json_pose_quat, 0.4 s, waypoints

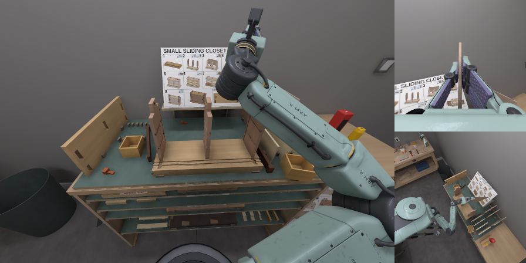R 740 -198 511, 86 -39 33, -36 -92 -14, 5. Base. Camera 243 -5 510, 80 -4 -60, -6 -100 0
{"arm": {"position": [0.740, -0.198, 0.511], "rotation": [0.113, 0.555, -0.164, 0.808], "gripper": 0.005}, "base": [0.000, 0.000, 0.000]}

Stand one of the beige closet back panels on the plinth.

{"arm": {"position": [0.730, -0.094, 0.557], "rotation": [0.034, 0.408, -0.050, 0.911], "gripper": 0.000}}
